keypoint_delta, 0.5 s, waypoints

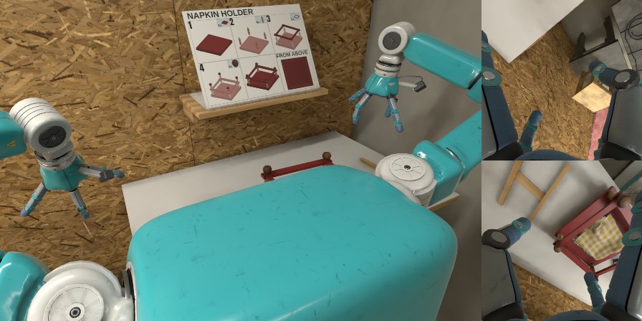R 362 321 806, -6 99 12, -93 -1 -37, 100, tips 0 -57 123, 96 0 108, 0 56 123, -96 0 109. L -370 367 531, -18 91 37, 55 41 -73, 89, tips 0 51 123, 96 0 108, 0 -51 123, -95 0 110. Base. Camera 603, -2 49 87, 100 4 0

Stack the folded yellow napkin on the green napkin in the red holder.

done
